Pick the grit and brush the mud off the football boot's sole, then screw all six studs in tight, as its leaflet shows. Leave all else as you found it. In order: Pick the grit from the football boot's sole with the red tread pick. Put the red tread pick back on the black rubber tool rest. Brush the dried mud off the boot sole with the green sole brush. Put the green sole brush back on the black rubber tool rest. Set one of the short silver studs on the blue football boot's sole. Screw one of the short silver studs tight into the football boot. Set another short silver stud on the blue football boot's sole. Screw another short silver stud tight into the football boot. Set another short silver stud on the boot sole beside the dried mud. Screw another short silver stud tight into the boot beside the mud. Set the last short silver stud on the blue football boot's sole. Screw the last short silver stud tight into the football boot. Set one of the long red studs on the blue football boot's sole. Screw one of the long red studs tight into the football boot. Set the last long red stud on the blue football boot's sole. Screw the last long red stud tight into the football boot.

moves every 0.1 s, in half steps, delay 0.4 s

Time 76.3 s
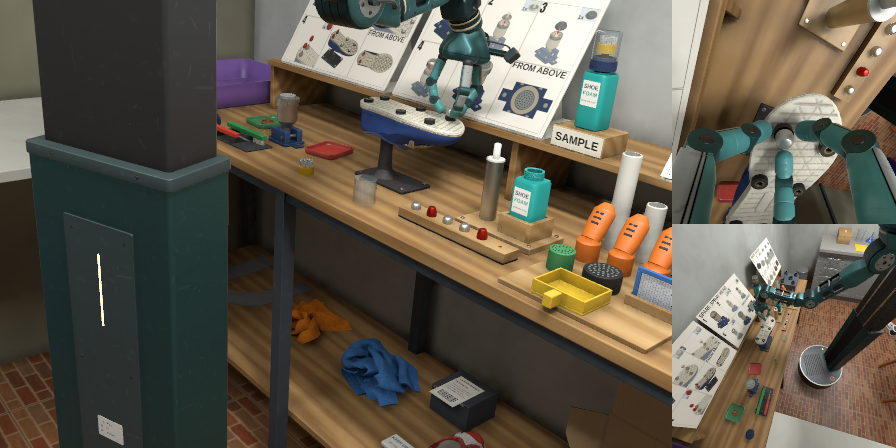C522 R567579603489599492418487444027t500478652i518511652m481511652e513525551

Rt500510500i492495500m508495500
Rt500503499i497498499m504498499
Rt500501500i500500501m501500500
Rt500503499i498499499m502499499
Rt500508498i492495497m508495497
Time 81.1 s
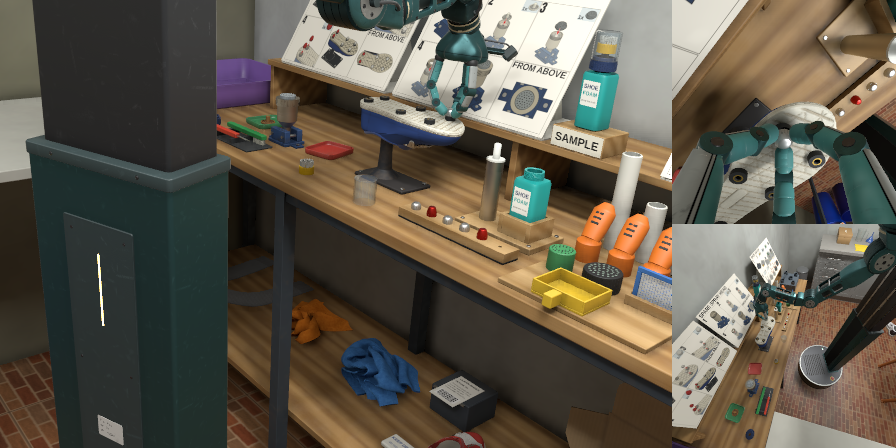C522 R567579603492599489443487419014t500485652i513508652m487508652e513526549

R498500499500384500500
R498498499500382500500m497502501
R499500502500382500500
R500500500497382500500
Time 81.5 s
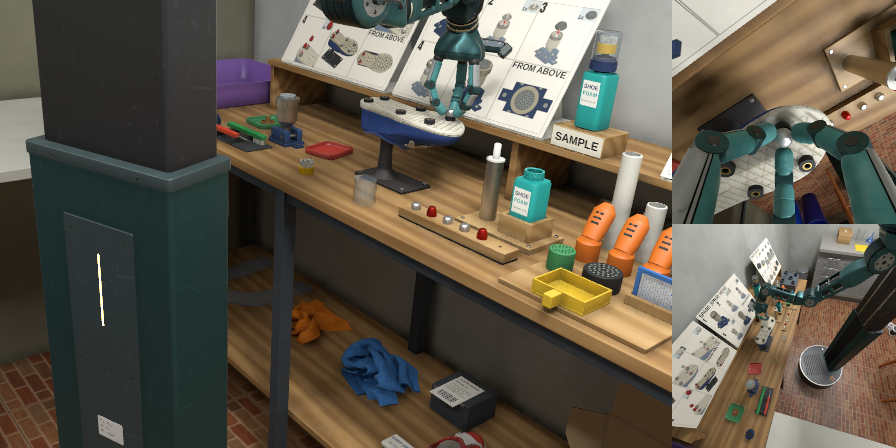C522 R567579603496599486471485405018t500482652i515509652m485509652e515524550

R498500499498384499500
R498500499498384499500i501500500
R498500499498382496500
R498498499498382496500
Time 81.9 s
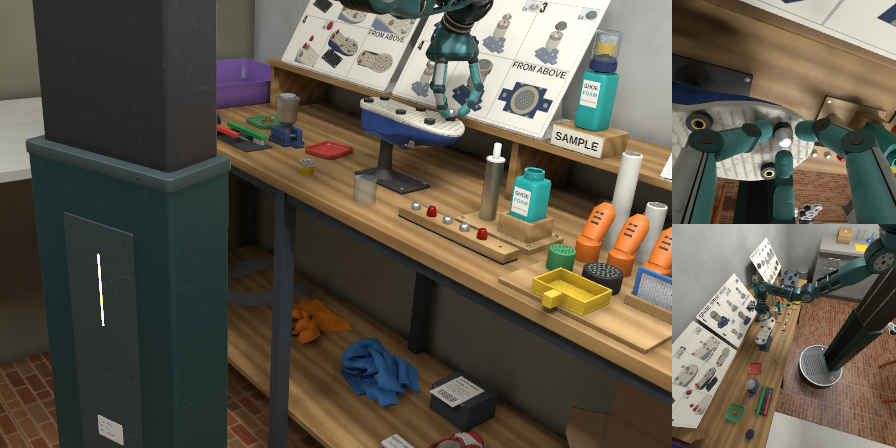C522 R566579603510599488560485422027t500478653i519511652m481511652e522515554

R498498499500382497500
R500500497500384497500
R501500496500384497500
R500500497500384500500
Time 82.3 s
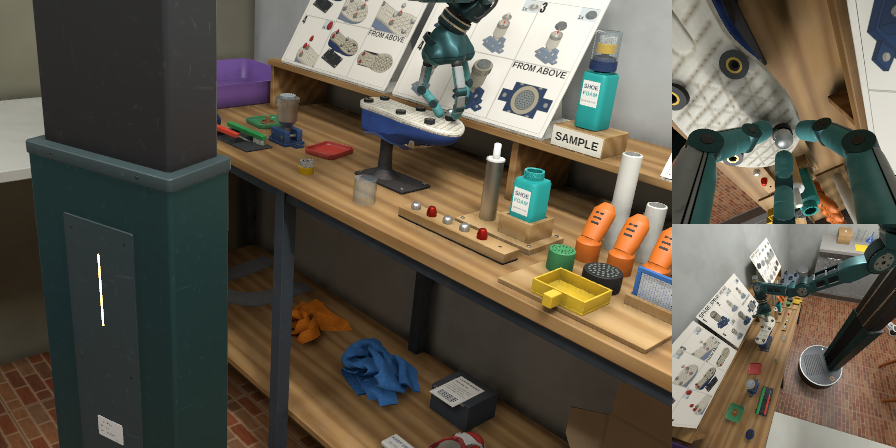C522 R567579603518598497597482483027t500478652i519511652m481511652e525508558

R501498498499382502500
R502498501497382500500
R502500501496382499500
R500500503494382498500
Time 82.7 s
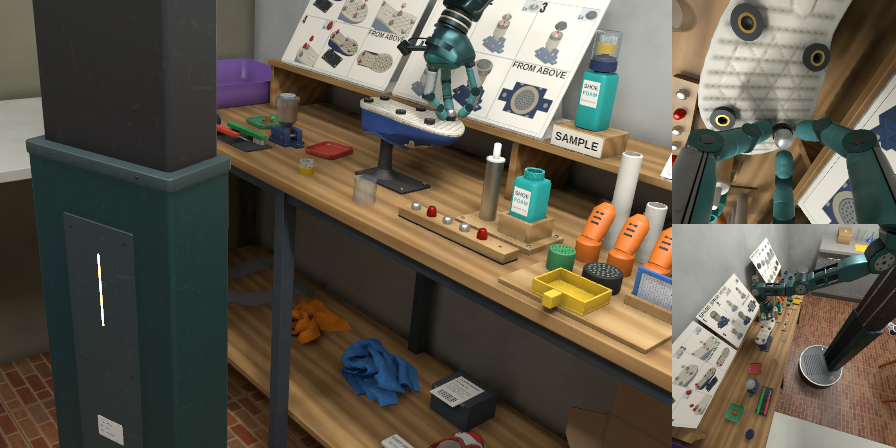C522 R567579602514598514570480569027t500478652i519511652m481511652e525504562

R500500503494382498500
R500500503496382499500
R499500502497382497500
R500500500498384496500
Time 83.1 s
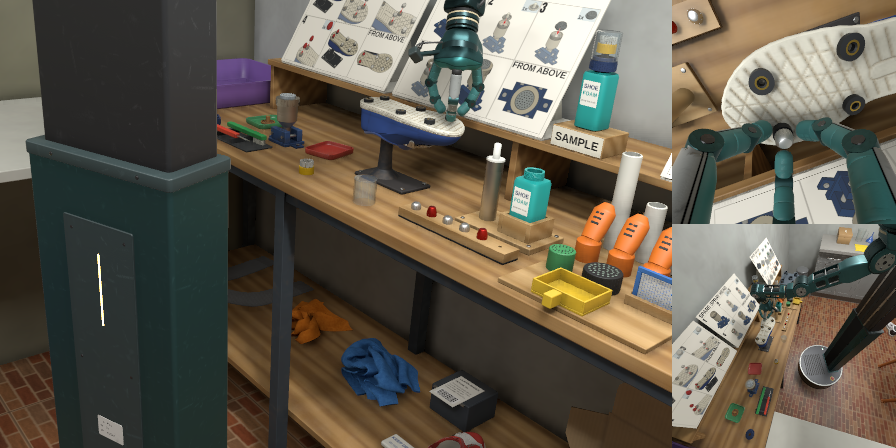C522 R567579602501598519505481598027t500478652i519511652m481511652e522506562

R500500500500384497500
R502500501500384497500
R500500500501384498500
R499500502500384500500
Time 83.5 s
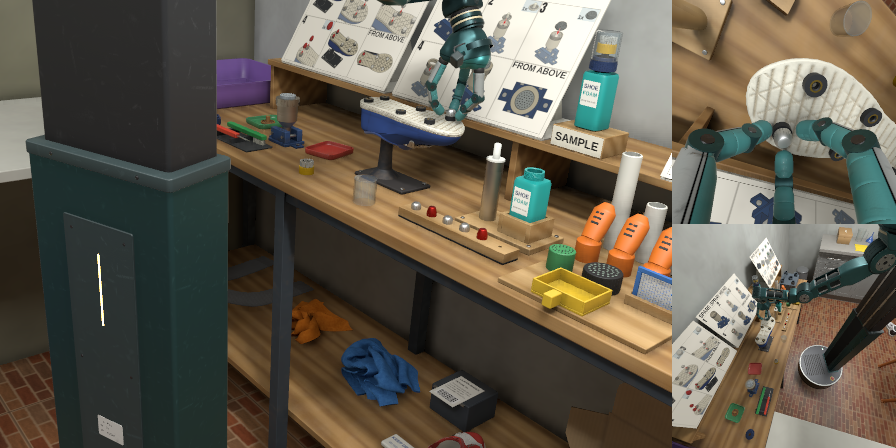C522 R567579603489599511429484569027t500478652i519511652m481511652e517515560

R500500500501390498500
R500500500501430498500
R501500498501472498500
R500500500
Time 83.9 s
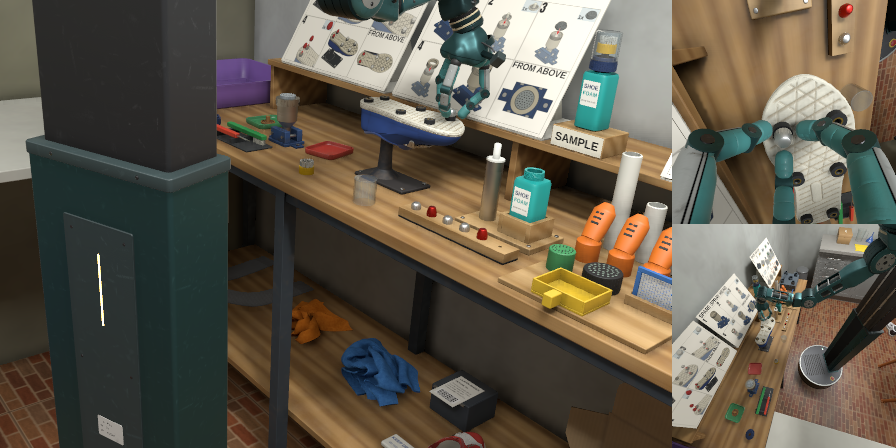C522 R567579603486599499401486493027t500478652i519511652m481511652e513523554

hold
Rt500503500i498499500m502499500
Rt500505500i493496500m504497500
Rt500505500i492495500
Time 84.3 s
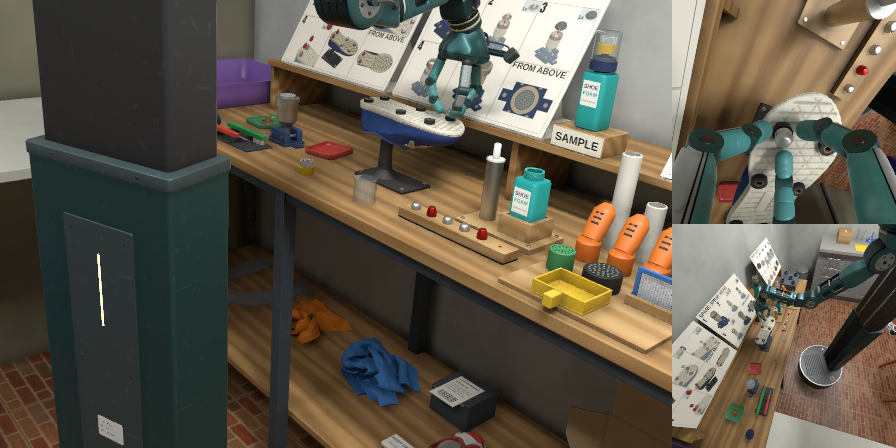C522 R567579603489599492418487444027t500478652i519511652m481511652e512526551

Rt500505500i496498500m505497500
Rt500505500i499500500m505497500
Rt500501499i497498499m502499499
Rt500504497i492496496m505497496
